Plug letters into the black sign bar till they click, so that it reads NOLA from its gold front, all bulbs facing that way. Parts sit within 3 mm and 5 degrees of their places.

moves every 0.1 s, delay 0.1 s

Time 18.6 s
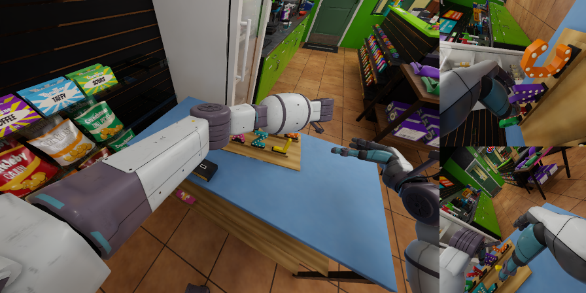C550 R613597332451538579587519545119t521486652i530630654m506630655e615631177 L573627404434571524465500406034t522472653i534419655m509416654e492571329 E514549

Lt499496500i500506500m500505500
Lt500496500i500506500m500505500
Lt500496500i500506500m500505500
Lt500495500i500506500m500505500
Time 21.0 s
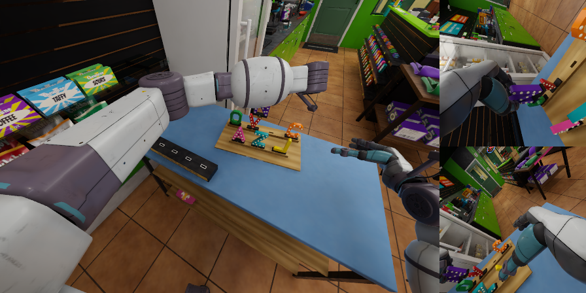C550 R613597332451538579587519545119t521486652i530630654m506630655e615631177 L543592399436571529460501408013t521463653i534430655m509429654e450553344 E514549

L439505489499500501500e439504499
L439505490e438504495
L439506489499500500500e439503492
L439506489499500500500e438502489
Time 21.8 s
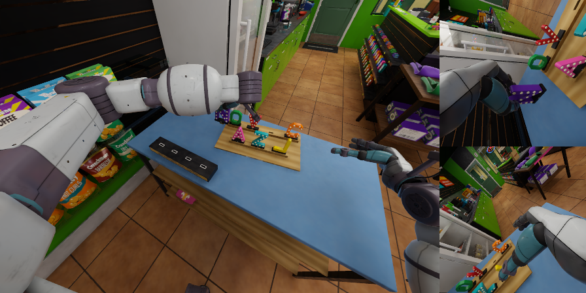C550 R613597332451538579587519545119t521486652i530630654m506630655e615631177 L494596391437571531457501410013t521463653i534430655m509429654e400555336 E514549

L439505489500501500500e442496473
L440505489499501500500
L440504489499501500500
L440505489
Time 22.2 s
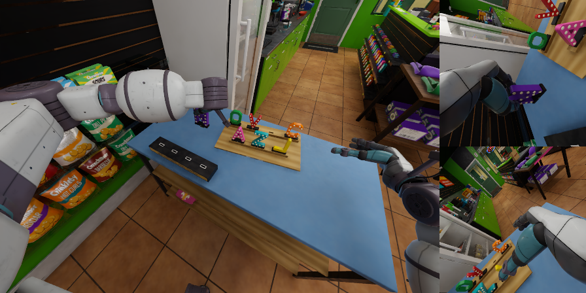C550 R613596332451538579587519545119t521486652i530630654m506630655e615631177 L470597386437571532455501411013t521463653i534430655m509429654e376554324 E514549

L440505489500501500500
L440504490
L440507489500501500500
L441510489
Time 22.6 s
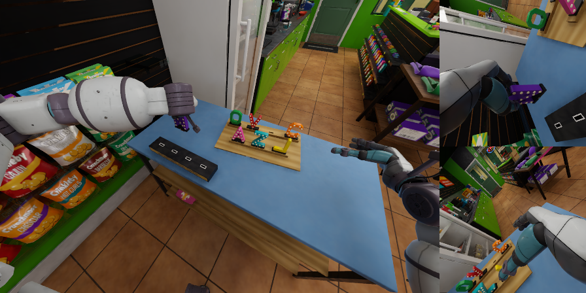C550 R613597332451538579587519545119t521486652i530630654m506630655e615631177 L446599382438571533454501411013t521463653i534430655m509429654e355552306 E514549

L445515490499501500500
L452520492500501500500
L463524494500501500500
L475526495500501500500
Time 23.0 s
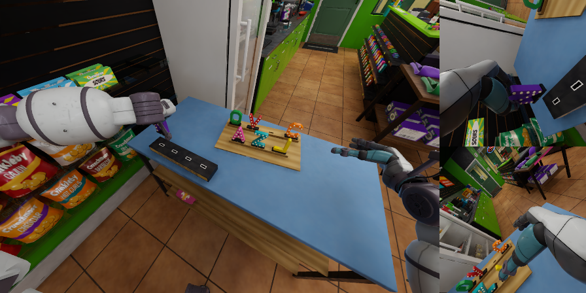C550 R613596332451538579587519545119t521486652i530630654m506630655e615631177 L425606379438571534453501412013t521463653i534430655m509429654e342549288 E514549

L487523498500502500500
L495518499
L498510500500501500500
hold
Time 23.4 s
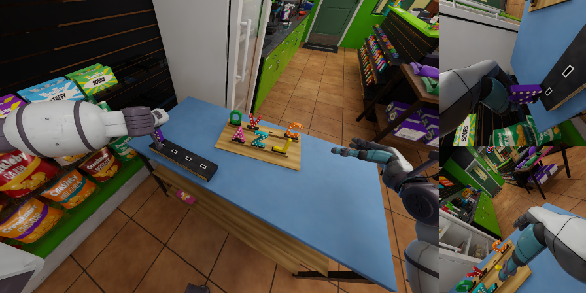C550 R613597332451538579587519545119t521486652i530630654m506630655e615631177 L420614378439571535451501413013t521463653i534430655m509429654e340550285 E514549

hold
hold
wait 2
L501504503500501499500e501497502
L501509506499501498500
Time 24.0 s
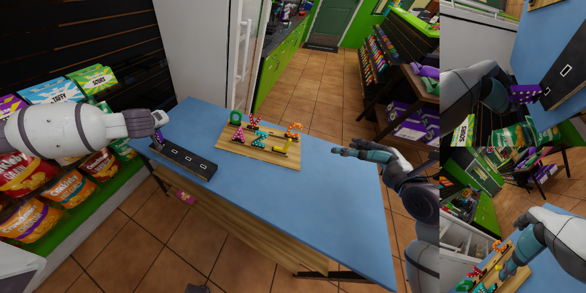C550 R613597332451538579587519545119t521486652i530630654m506630655e615631177 L420615378439571535451501413013t521463653i534430655m509429654e340549285 E514549

L501512505
L500512502
L500511501500500499500
L500508501
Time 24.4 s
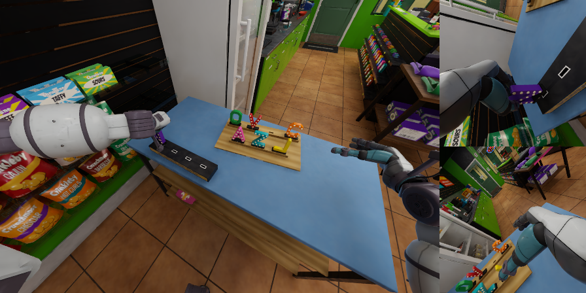C550 R613596332451538579587519545119t521486652i530630654m506630655e615631177 L420620379441572535450501413013t521463653i534430655m509429654e340550286 E514549

L500507500
L500506499
hold
hold
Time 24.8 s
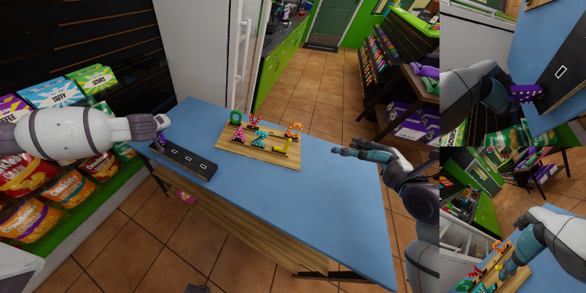C550 R613596332451538579587519545119t521486652i530630654m506630655e615631177 L420622379441573535450501413013t521463653i534430655m509429654e340551286 E514549

hold
L500500500
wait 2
L500504500t503476493i497513495m499510496
L500508500t505466487i496518492m499515493
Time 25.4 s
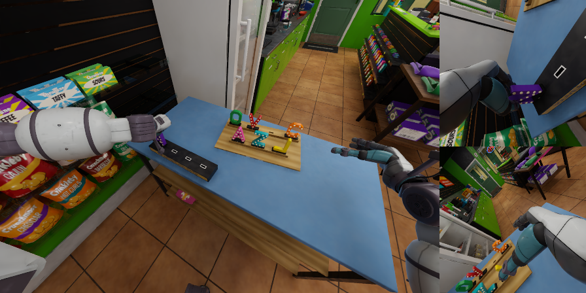C550 R613596332451538579587519545119t521486652i530630654m506630655e615631177 L420623379441573535450502413013t521463653i534430655m509429654e340551286 E514549

L500511500t505465487i496519492
L501511500t505465486i497520492m499516493
L500513500
L500515500
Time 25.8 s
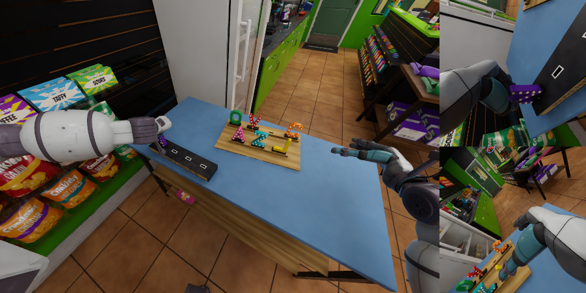C550 R613596332451538579587519545119t521486652i530630654m506630655e615631178 L420625380441572536450503413012t519463653i535432655m508430654e341552287 E514549

L499516500i495518493m499516492
L499516500
hold
hold
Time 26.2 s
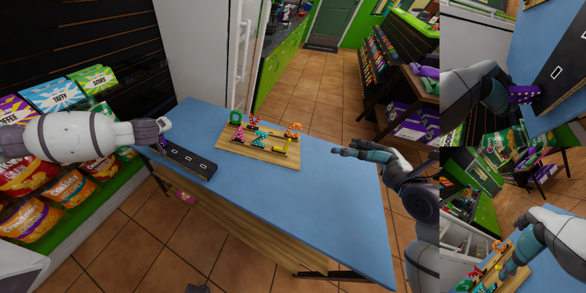C549 R613597332451538579587519545119t521486652i530630654m506630655e615631178 L420626380441572536450503413011t517463653i534432655m508431654e341553288 E514549

L498507500
L498501500
L498496501
L499493501
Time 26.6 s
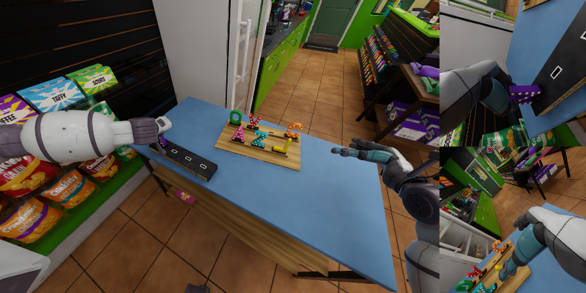C550 R613596332451538579587519545119t521486652i530630654m506630655e615631177 L420625379441573535450502413012t519463653i534431655m508431654e341552286 E514549

L499493501t506464487i496518492
hold
hold
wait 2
L499497501t502481495i498510496m500508496
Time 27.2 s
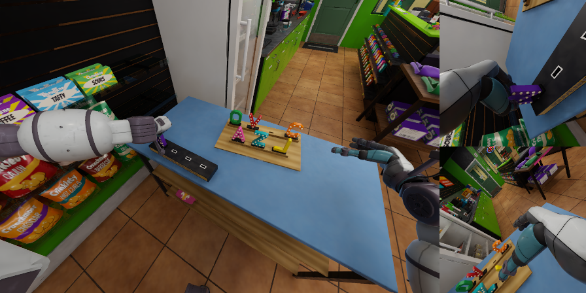C550 R613596332451538579587519545119t521486652i530630654m506630655e616631177 L420624379441573535450501414012t519463653i534431655m508430654e341552286 E514549

L499499501t500501500i500501500m500501500
Li500499500m500499500
L499500501
Lt500500499i499499500m500499500
L500500500i500499500m500499500
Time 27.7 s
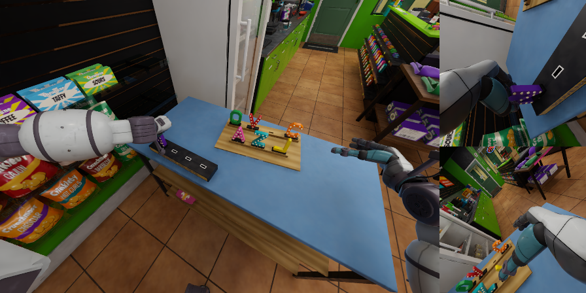C550 R613596332451538579587519545119t521486652i530630654m506630655e615631177 L420624380441573535450502413016t520465653i534429656m508428655e341552286 E514549

L500493500t500504500i500495500m499495500
L500484500t500506500i500489499m500489499
L503472501t501509500i499486499m500488499
L508465502t501508500i499487499m501488500e501490504
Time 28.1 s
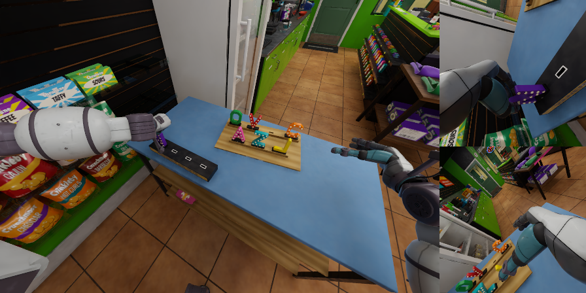C550 R613596332451538579587519545119t521486652i530630654m506630655e615631177 L420619380441573535450502413032t520471653i534419655m508419654e340550286 E514549

L521464508499499499500t501508500i500488500m501489500e509493517
L534469514498498498500t501508500i500490500m501490500
L546479519498498497500t501505500
L550488520498498497500t500502500
